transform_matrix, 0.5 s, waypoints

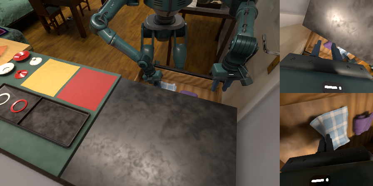R 440 -56 655, 15 42 -90, 29 85 45, 3. L 641 177 893, 1 0 -100, -1 -100 0, 34. Base. Camera 1061 -118 1414, -60 -6 -79, -3 100 -5
right matrix: -0.944 0.293 0.150 0.440 0.329 0.846 0.420 -0.056 -0.004 0.446 -0.895 0.655; gripper: 0.003
left matrix: 1.000 -0.008 0.009 0.641 -0.008 -1.000 0.002 0.177 0.008 -0.002 -1.000 0.893; gripper: 0.034
base: 0.000 0.000 0.000

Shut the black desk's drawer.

right matrix: -0.945 0.315 0.094 0.433 0.328 0.907 0.263 -0.078 -0.002 0.279 -0.960 0.670; gripper: 0.015
left matrix: 1.000 -0.008 0.008 0.641 -0.008 -1.000 0.002 0.177 0.008 -0.002 -1.000 0.893
